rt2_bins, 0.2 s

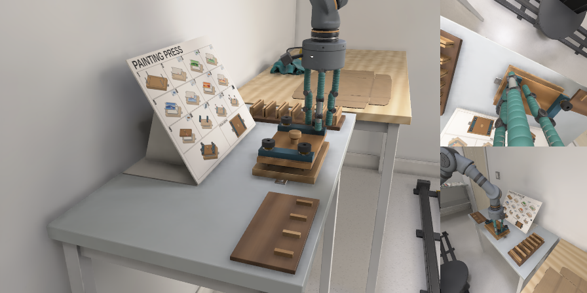R 521 -291 78, 0 0 -100, -92 38 0, 42. Base. Camera 386 721 416, 34 -86 -37, -93 -36 -2

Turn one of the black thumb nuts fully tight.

0 128 128 128 128 128 102 251 128 128 128
